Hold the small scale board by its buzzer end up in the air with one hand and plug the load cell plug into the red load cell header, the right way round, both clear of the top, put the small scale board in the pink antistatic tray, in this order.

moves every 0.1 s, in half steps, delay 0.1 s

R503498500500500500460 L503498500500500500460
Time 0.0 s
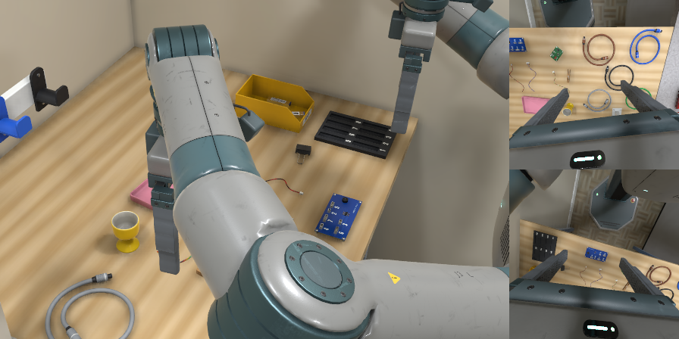C539 R571657485500600500475500403128e565621563 L486660409500600500475500403126e514601329

R486516483500508500460e496496496 L503502503508514503460
R461544457500522500460e489480483 L501506507520536509460
R437570433500534500464e469482466 L503512509530556513460
R425582420500540500500e448502450 L501514510535566519460
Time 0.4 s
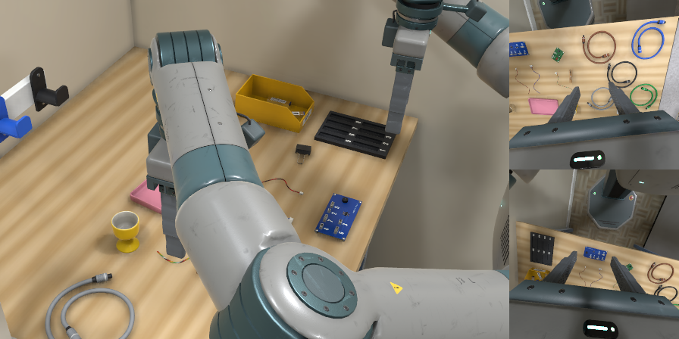C539 R564665478501600500463500407056e563618560 L486662410496599511455508411034e515604324

R421586415500542503500 L501514510534568523474
R419588417500544503500 L501512513535568527500
R421588418500544503500 L504510516533568532500
R421588418499544501500 L504510516533568534500
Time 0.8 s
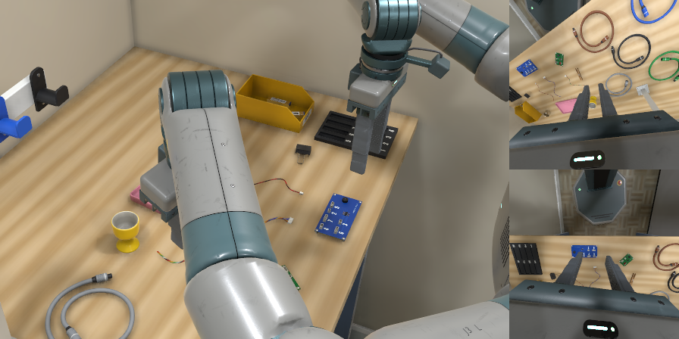C539 R552677466501600501444501417056e551623549 L486664412491595530426514434022e518615312

R422590417497542503500 L505510514532566539500e529560433
R423592418497542503500 L504510513530564543500
R425594420499542504500 L504508513528560546500
R425594423500542503500 L504508513528558548500
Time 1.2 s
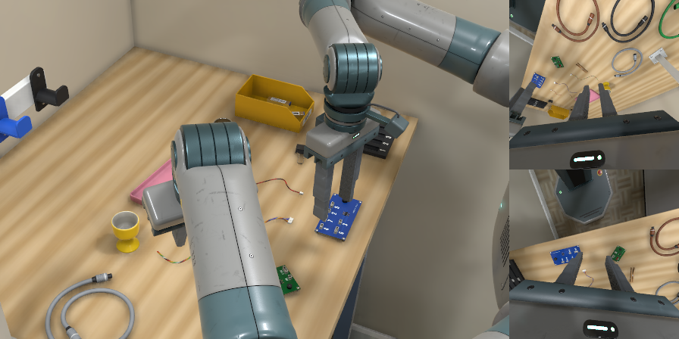C539 R538694451501600500423501436056e541632536 L486666414484583553404500471022e523624301

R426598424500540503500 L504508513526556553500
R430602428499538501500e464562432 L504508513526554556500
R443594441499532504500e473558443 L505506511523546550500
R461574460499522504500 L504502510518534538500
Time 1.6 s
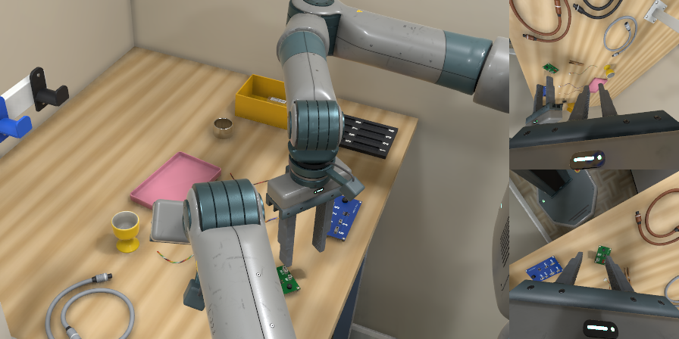C539 R528709440501600501413501451056e535642524 L486668415480571568403476496022e529634292

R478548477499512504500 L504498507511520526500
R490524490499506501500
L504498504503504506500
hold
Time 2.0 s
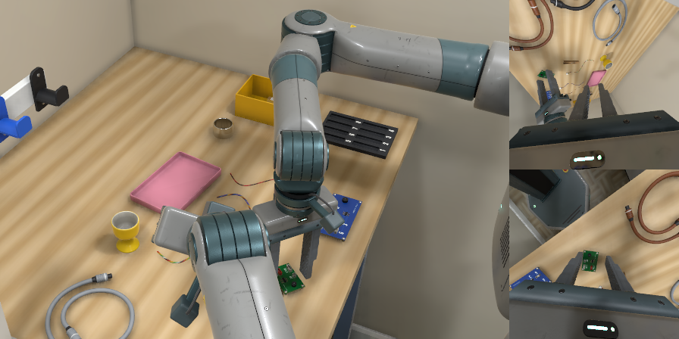C539 R525715438500600500410501456056e534646521 L486668416479565573406465504022e531637289

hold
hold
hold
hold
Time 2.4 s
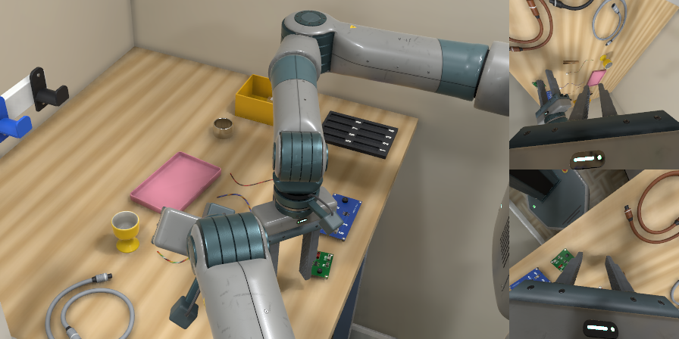C539 R524715437500600500410500456056e533646521 L486668416479565573406465504022e531637289

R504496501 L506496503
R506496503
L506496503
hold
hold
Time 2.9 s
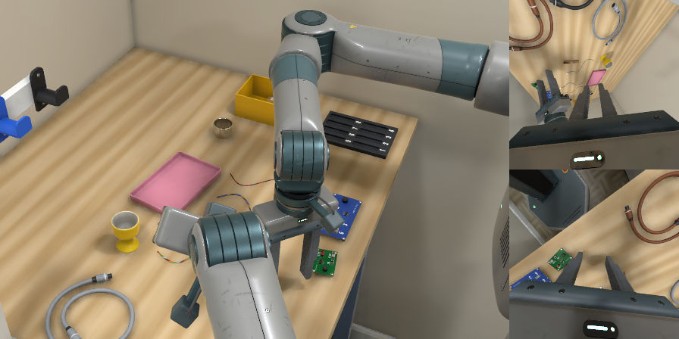C539 R525715438500600500410500456056e534646522 L487668416479565573406465504022e531637289

L503498503
hold
R507498504499504501500
R528500520499530501500
R553502538499558501500
R573502552500580500500
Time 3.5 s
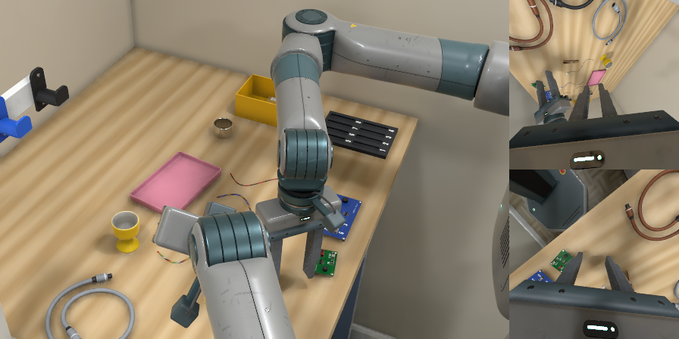C539 R530715441499600500403499475056e535646525 L486668416479565573406465504022e531637289

R578502558500586500500
R570502549500576500500
R553502538499558499500
R534500523500536497500
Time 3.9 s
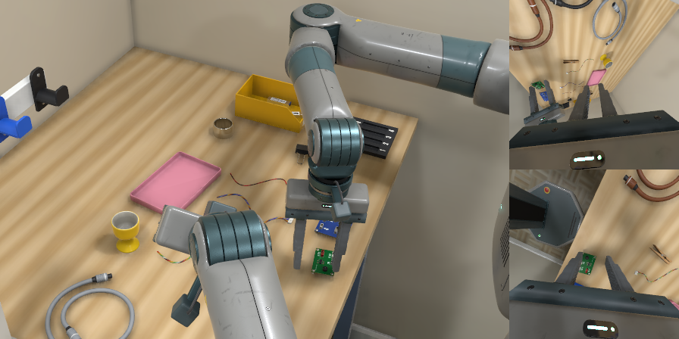C539 R540716449499600499401499516056e539648533 L487668417479565573406465504022e531637289

hold
hold
hold
hold
R501508499
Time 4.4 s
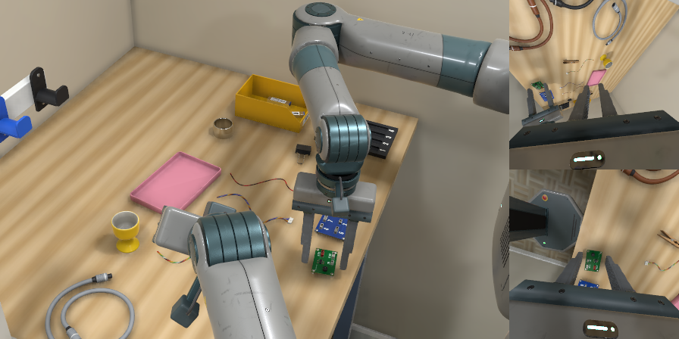C539 R541716450500600500402500520056e539648534 L486668416479565573406465504022e531637289

R501516496501498501500
R501524496
R500524497
R500520500
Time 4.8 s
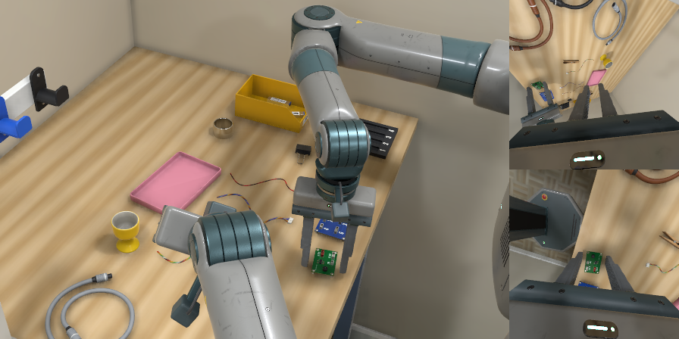C539 R541719449500600500402500520056e539650533 L487668416479565573406465504022e531637289

R501514501
hold
hold
hold
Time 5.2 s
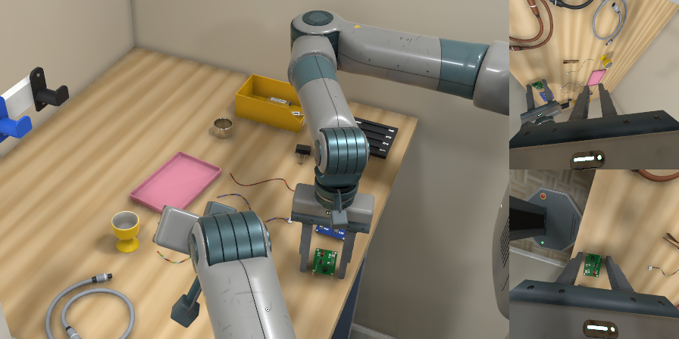C539 R541721449500600500402500519056e539652533 L487668417479565573406465504022e531637289

R503500500499500501460
R503500500499500501460
R501500501500500500460
R501500501500500500490
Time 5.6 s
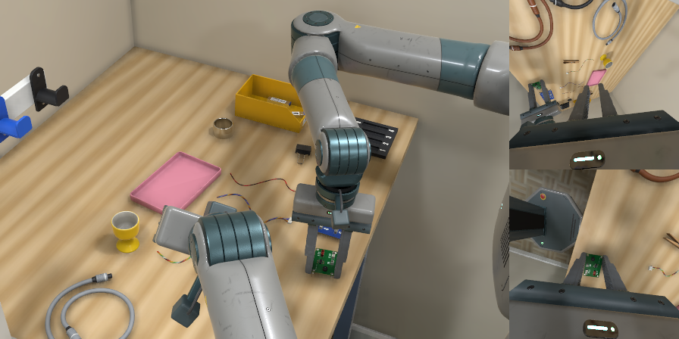C539 R541721449500600500402500519039e539652533 L487668416479565573406465504022e531637289

R499494501500500500490 L503500503500502503500
R489462497494496500490 L503506506500512517500
R473428493489490500500 L506514509497524534500
R442414484482480498500e511456523 L506520509495532547500e506512494
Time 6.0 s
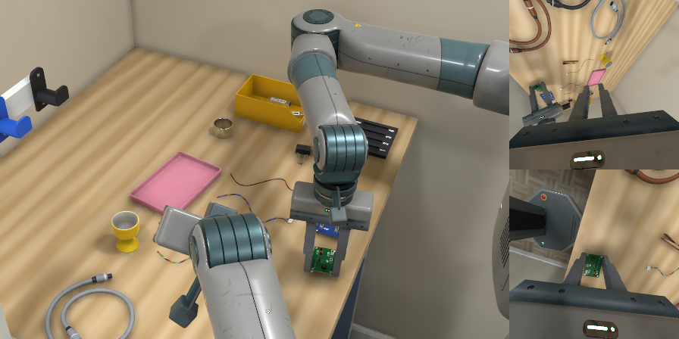C539 R538714448500600497401501516039e539649534 L487669417478563574411455511022e532638289

R414422478475474500500 L507522510495534552500
R392436472470468501500 L505524511496534554500
R380446469469468502500 L505526511496534554500
R377450466467468504500 L505524511495534555500
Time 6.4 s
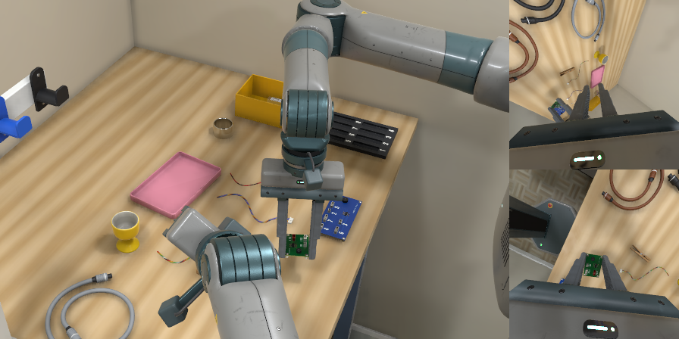C539 R520704443503598481400503498039e541646537 L487674419474558577433431529022e533641287

R377454466467468507500 L505524511495534555500
R377454463466468508500 L507522510494532556500
R379452461466470511500 L508522511494530556500
R385446456469472511500 L507524513492530555500
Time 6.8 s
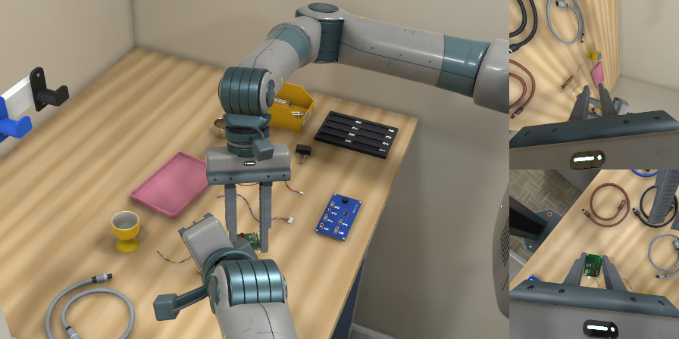C539 R500696437505593463402498480039e539649534 L488678420471552580465416541022e535645286

R395442449472474511500 L505524511492528555500
R419446454479482510500 L506520509494524545500
R448456461487488507500 L506512506495516532500
R473472476 L504504504498508518500
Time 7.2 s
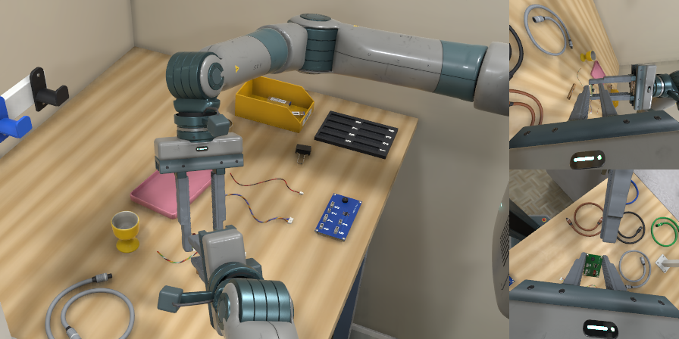C539 R486688429506588454405491470039e535649525 L488681421469547583492412547022e535648285

R492484489497498503500 L504500504498504510500
hold
hold
hold
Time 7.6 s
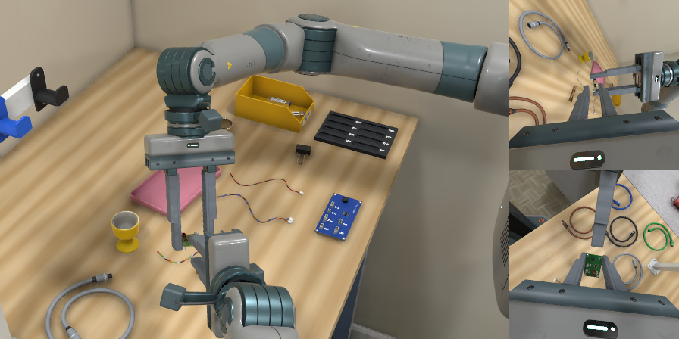C539 R486687428505588453405490470039e535649524 L488681422469547583495412548022e535648285

hold
L497504520499500499500
L490512538497500497500
L485520554e448508547
L482524556
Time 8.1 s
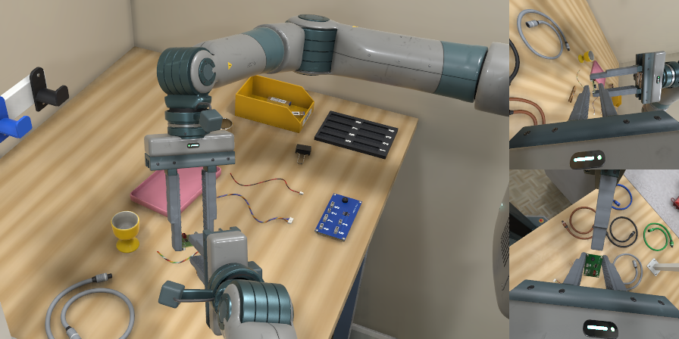C539 R486687428505588453405490470039e534648524 L486683426470548582494413548022e531649289

L487522544
L494514528
L500506514499500501500
hold
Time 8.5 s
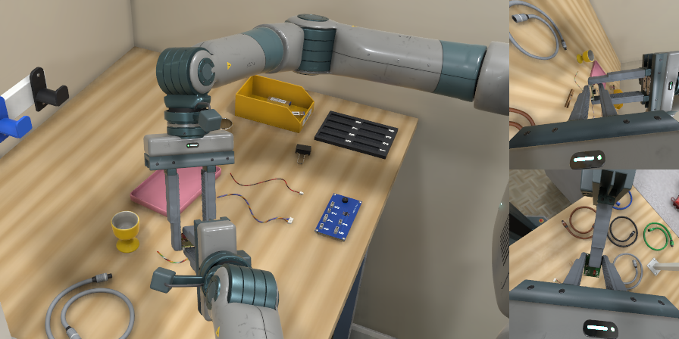C539 R485687428506588453405490470039e534648524 L484686432470548582493413549022e526650294

hold
hold
L501498501500500500478
hold
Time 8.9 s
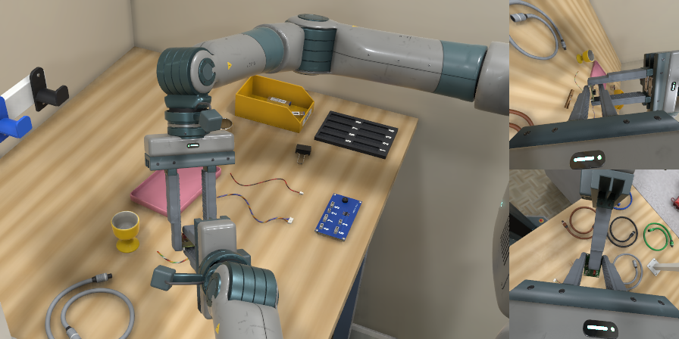C539 R486687428506588453405490470039e534648524 L484686432470549582494413549022e526651295

hold
hold
hold
hold
R503500500500500500511
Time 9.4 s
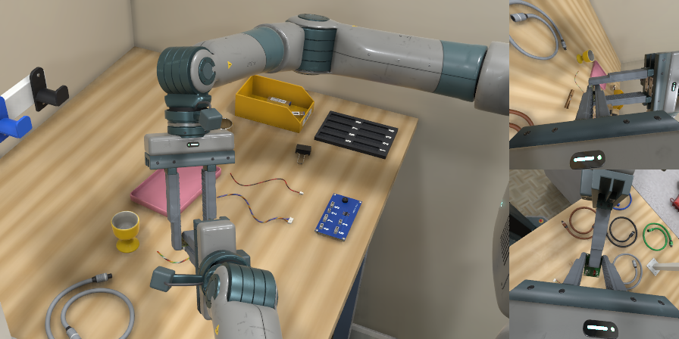C539 R486687428505588452405490470039e535648524 L484686432470548582494413549006e526651295

hold
L504498501
hold
R498500527501496501500 L504498499
R489506569503492506500 L507494493
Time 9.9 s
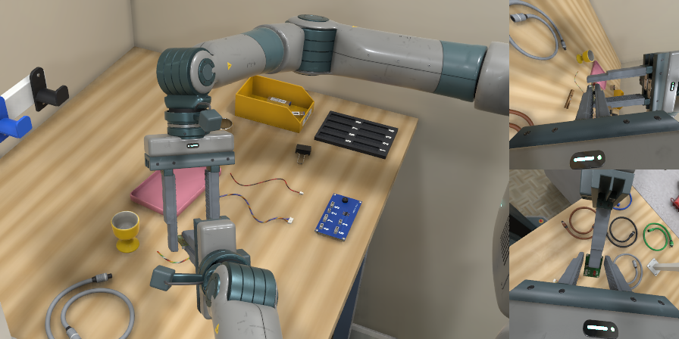C539 R485687429506588453405490470050e535649524 L484686432470549582494413549006e526650295

R494512606511474514500 L507492487499502504500
R515518619519448526500 L506490486497506514500
R539528607529426536500 L502492487495512524500
R555540583533412537500 L500494489494516534500
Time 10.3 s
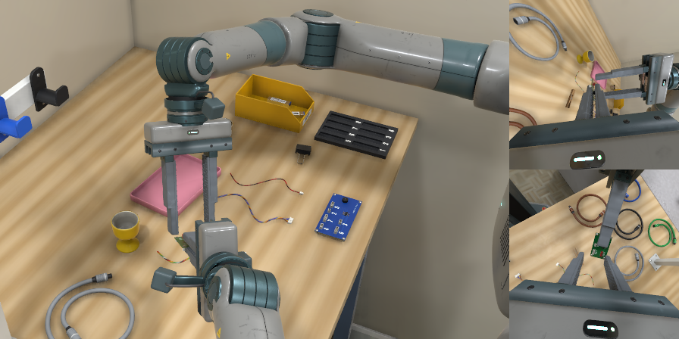C539 R485690444505591459413484453050e539648533 L484685430469548582498413550006e528650292

R564556560538404533500 L497496491494518537500
R569572542539400529500 L494498494492518538500
R566590531539402523500 L492500497492516538500
R560608522538408516500 L492500497491516539500
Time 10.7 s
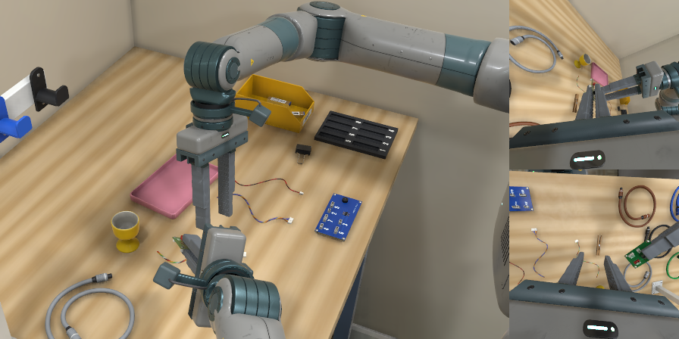C539 R495699454502598481455484412050e540649536 L484685428468545583521417552006e530649291

R546606516531424509500 L493500498492514535500
R528588509521450505500 L496500499494510528500
R515556504511472503500 L499500501497506517500
R507530502 L501498501498504510500
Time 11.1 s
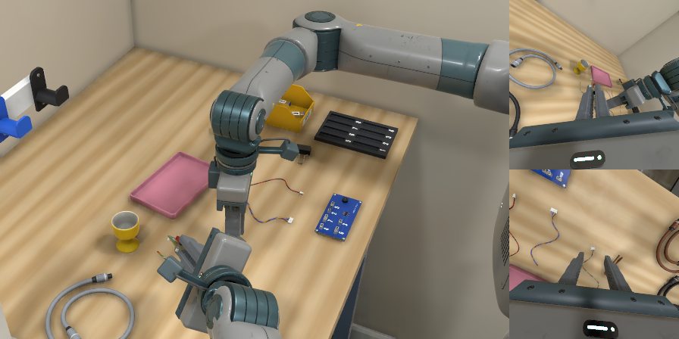C539 R502717456500600499496499400050e539654533 L482686428466542584541426553006e530650290

hold
hold
hold
hold
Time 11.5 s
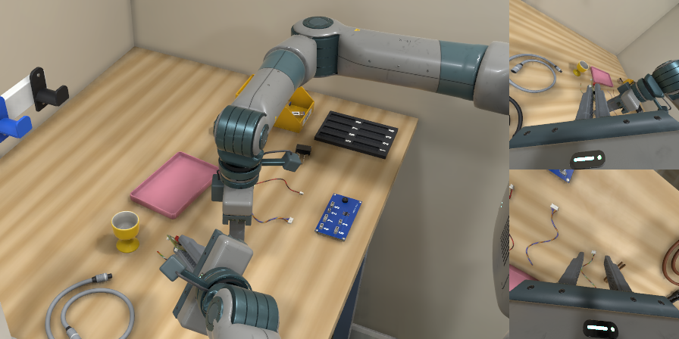C539 R502719456500600500497500400050e539655533 L482685428466541584543427553006e530650290

R501500504500502500472
R501502507500506500500
R501506507
R503508506500506500500
R503508503
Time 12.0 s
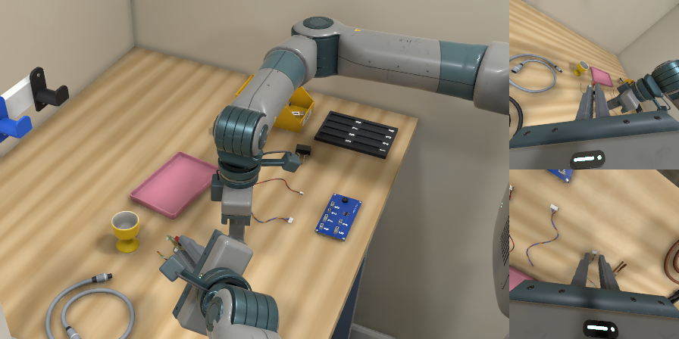C539 R502720457500600500495500400022e540655534 L482685428466541584543427553006e530650290

R501508501
R501506501500500500500
R503506500
R503504500
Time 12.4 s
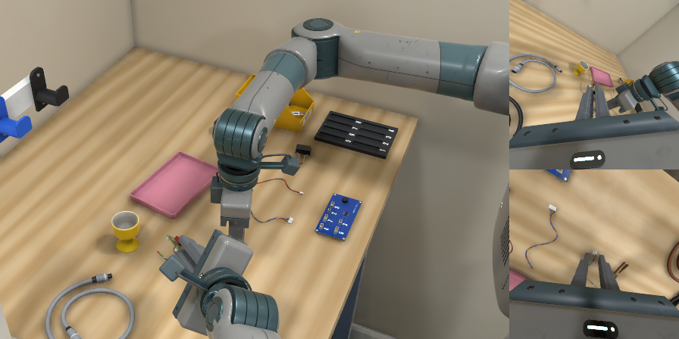C539 R502721457500600500494500400022e540656533 L482685428466541584543427553006e530650290

R503504500
R501498501
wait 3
R504498501
R504498501
hold
R504498501500498500500
hold
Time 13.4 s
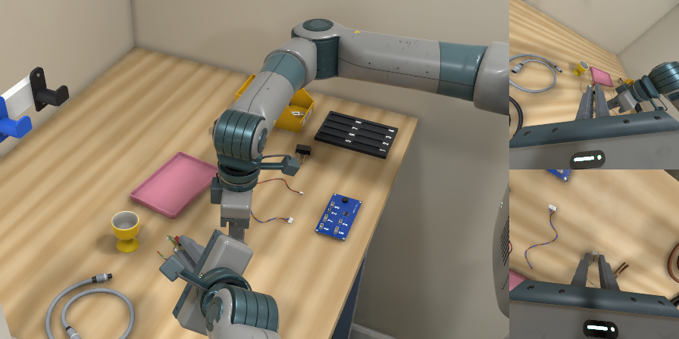C539 R502721457500600500494500400022e540656533 L482685428466541584543427553006e530650290

hold
hold
hold
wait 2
R503498500500500500478
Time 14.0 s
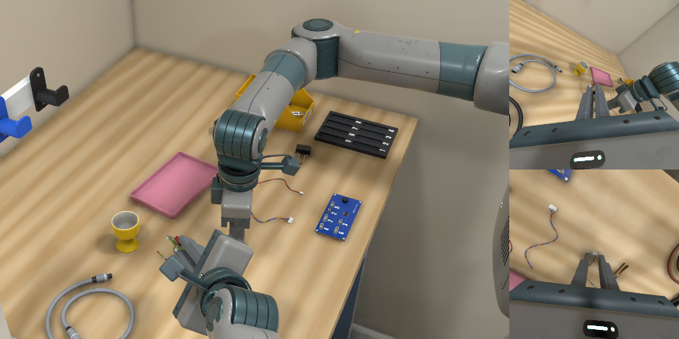C539 R502721457500600500495500400022e540656534 L482685428466541584543427553006e530650290

hold
hold
hold
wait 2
R501460507497524500500 L504496518497506514500
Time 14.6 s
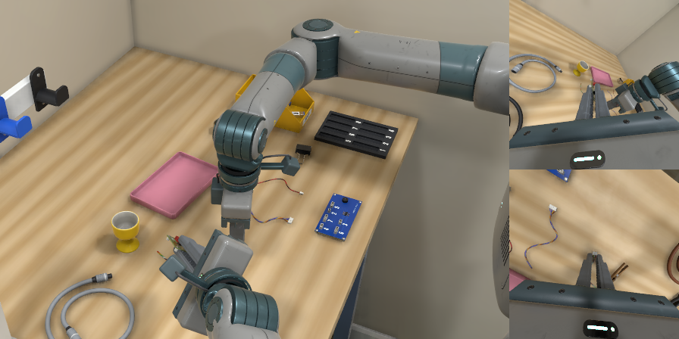C539 R503721457500600500494500400011e540656533 L482685428466541584543427553006e530650290

R497426514496548499500 L507496535494510528500
R493410527493578496500 L506494550492514538500
R488422537492598491500 L508496554491514542500
R487438544490612490500 L508494554491514542500
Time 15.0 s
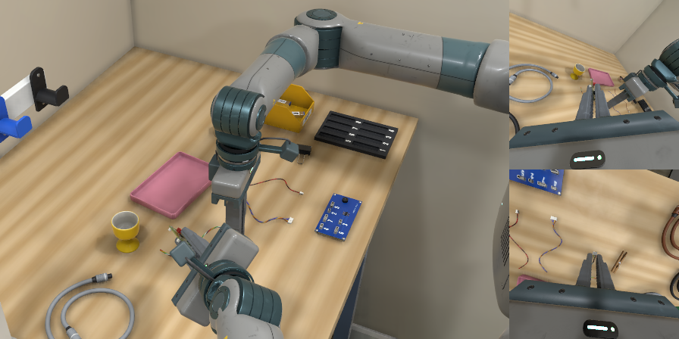C539 R501709460501600497459497409011e541651537 L482685434464538585558438552006e526652294

R484448546492618489500 L508496554491514542500
R485454545493618487500 L508494554491514542500
R485458542493618484500 L506494552489514544500
R487460535495618483500 L506494552489514544500
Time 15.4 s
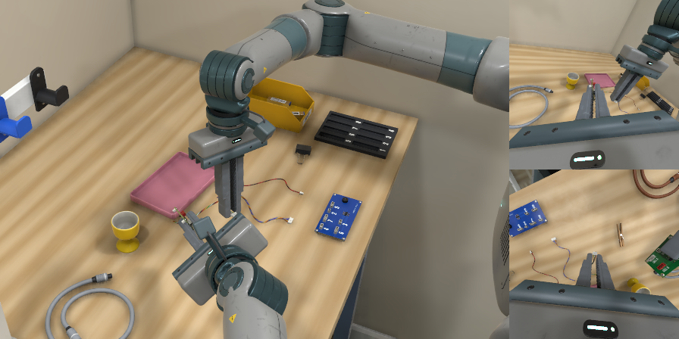C539 R498701468504599490411499455011e544648543 L483685443462535586576458550006e521656301

R487460530495618480500 L508494554489514544500
R488456522496616479500 L506496552489512544500
R490454515496616479500 L509496552489512544500
R491452503499616476500 L508494551488512542500
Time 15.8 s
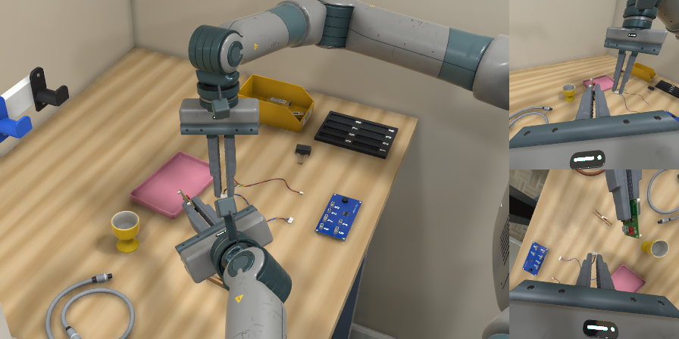C539 R496695472507598483403511520011e546645545 L484684451461530587587481546006e516659308

R492452491499616473500e496470493 L506494550490510541500
R488450479499616470500e490464484 L505494537492508530500
R479454473499610470500
R469466471500584477500
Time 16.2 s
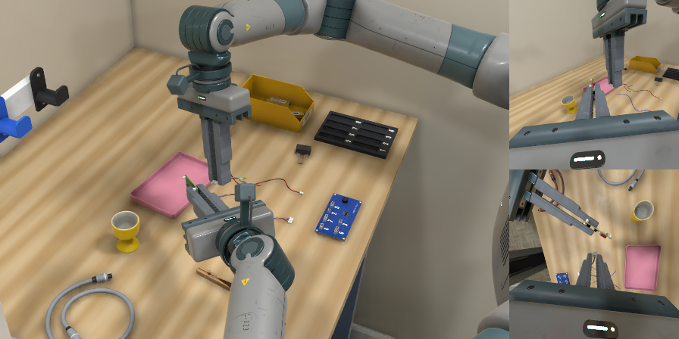C539 R493686469511597476445526579011e545639544 L484683458460527587591500542006e512661314

R466482474500554486500
R473492484500528494500 L503498500499500501500
hold
hold
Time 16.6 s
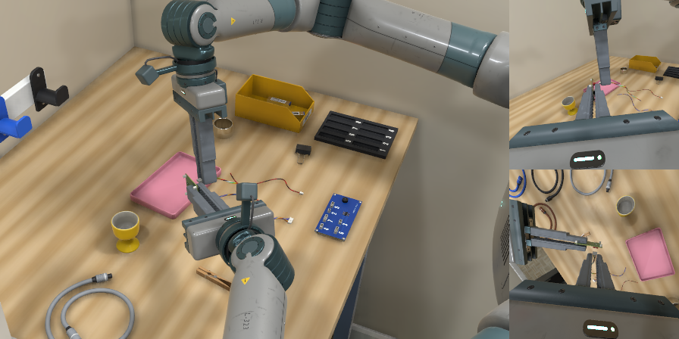C539 R488685466511596475460528588011e543637540 L484684458460528587591501541006e512660314

R501498501
hold
hold
hold
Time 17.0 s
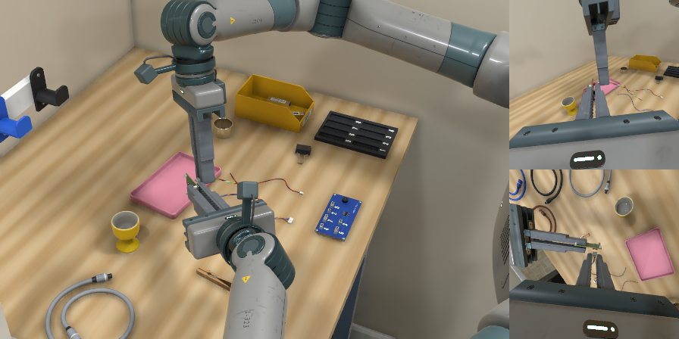C539 R488685466510596474461527588011e543637540 L484683458460528587591501541006e512660314

hold
R501498499 L501500499
hold
hold
R503498500
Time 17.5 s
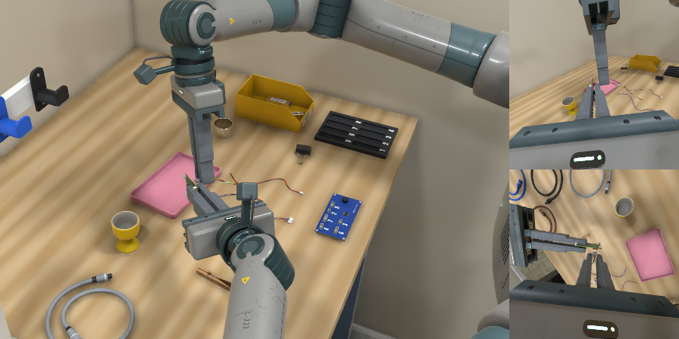C539 R488685466510596475460527588011e542637539 L484684458460528587591501542006e512660314

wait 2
R500500497497500497500
R499500493494500497500
R494500491
R493498493
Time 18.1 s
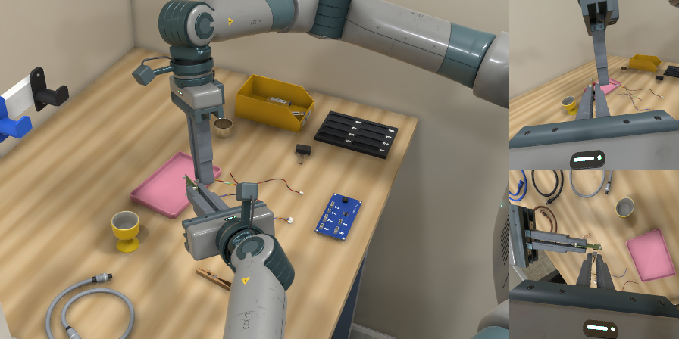C539 R487685465512595473461530587011e542638539 L484684458460528587591501542006e512660314

R493498493
R493498496
R494498497
R496498501
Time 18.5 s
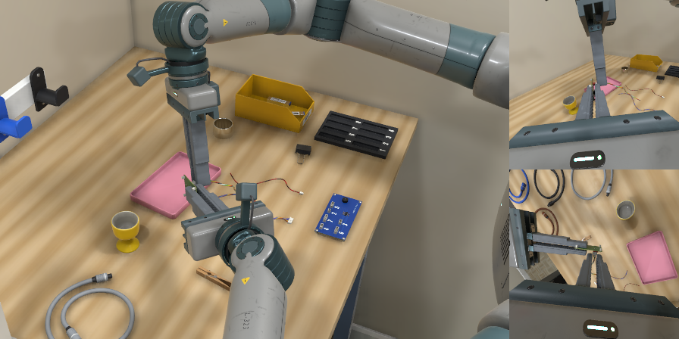C539 R486685464512595472461530587011e541638537 L483684457459528587591501542006e512660314

R497500503
R497500506
R496500507
R496500507
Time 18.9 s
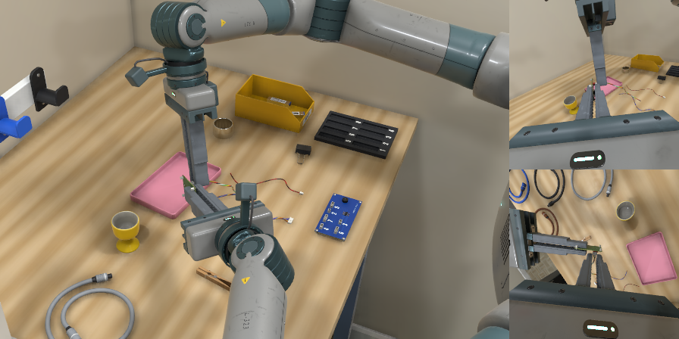C539 R486685464512595472461530587011e541638537 L483684457459528587590501543006e512661314

hold
hold
hold
R497498500500500503500 L514496503
R497498494500498503500 L515496504
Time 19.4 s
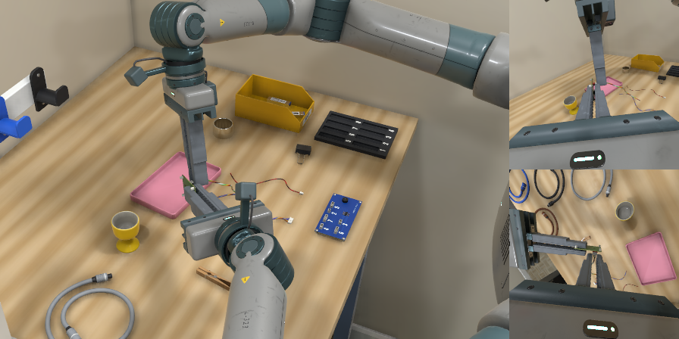C539 R485685465513595472460531587011e541638537 L483684458458528587590502543006e512661315

R493498493500496503500 L520496506
R490498493500494506500 L521496507
R489498494499494504500 L524496510
R489498494497494506500 L525496512
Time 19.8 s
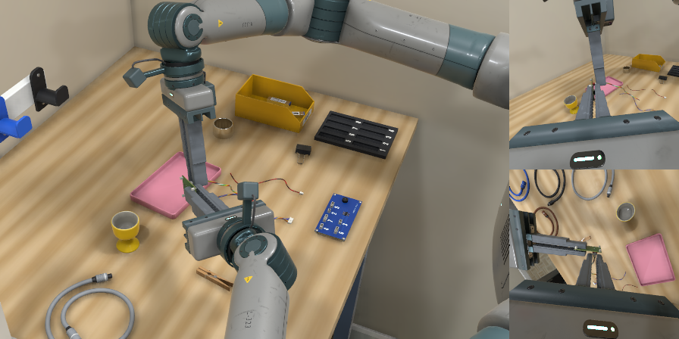C539 R485685464513595473458530585011e540638536 L483684457457528586589502545006e512661315

hold
hold
hold
hold
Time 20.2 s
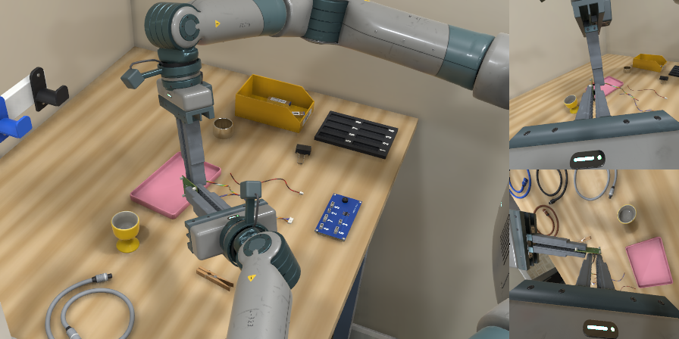C539 R485685464514595473455530584011e540638535 L484684457456528585589502545007e512662315

R499498499500506503500 L517496509
R506498500500512503500 L511496506
R511498503500514503500 L507496504
R515498504499510501500 L506496503
R514498506
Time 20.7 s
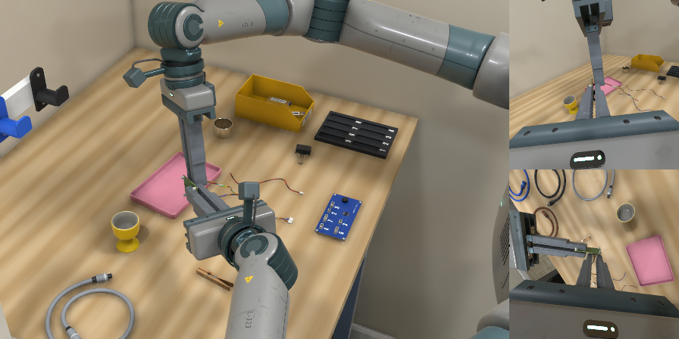C539 R485685464511595473460530587011e541638538 L484684458459528587591501542006e512660314

hold
L499498499
R506500500501500499500
hold
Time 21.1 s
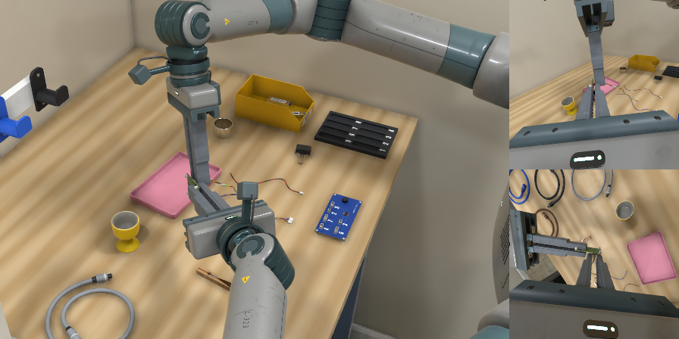C539 R486685464511595472461530587011e542638538 L485684458461528588591501541006e512660314

hold
R504498501500500500500
hold
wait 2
R504498501500500500510
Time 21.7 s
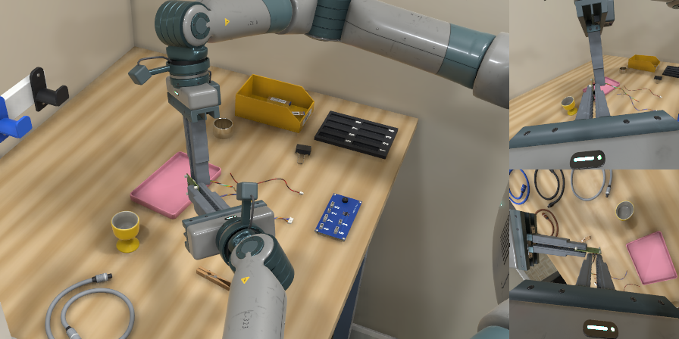C539 R486685464511595472461530587011e542638538 L484684458461528588591501541006e512660314

R504498501500500500505
hold
hold
R501486507500496500500 L503498503501500499500
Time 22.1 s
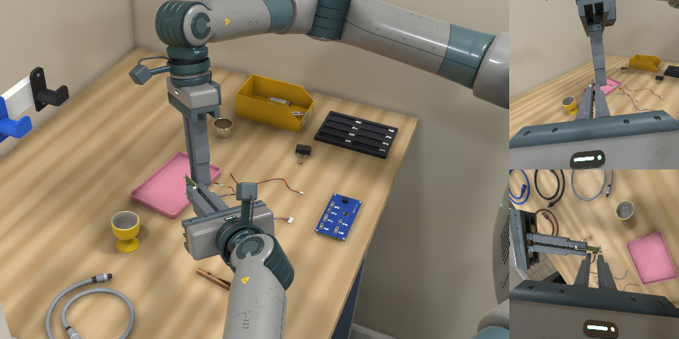C539 R486685464511595472461530587016e542638539 L484684458460528587591501542006e512660314

R500458517500486503500 L501498504503498494500
R497436528497468511500 L498500510509496480500
R491438531497444523500 L494502523522490454500
R487456530495422532500 L488506534534484428500
